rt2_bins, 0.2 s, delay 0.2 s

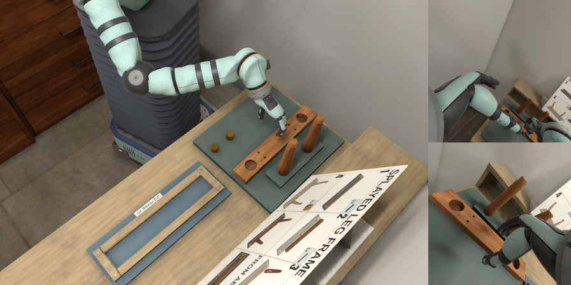R 601 -214 95, 0 0 -100, 97 -26 0, 58, tips 13 5 105, 17 75 105, 4 76 105. L 457 24 354, 48 -79 -39, -80 -57 18, 81, tips 13 10 103, 18 -89 104, 3 -89 105. Camera 769 -854 1012, -25 46 -85, 86 51 2

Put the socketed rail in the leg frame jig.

0 134 127 109 130 129 129 61 128 128 128 128 128 128 128 128 128 129 128 128 128 128 128 0 128 128 128 128 128 128 128 128 128
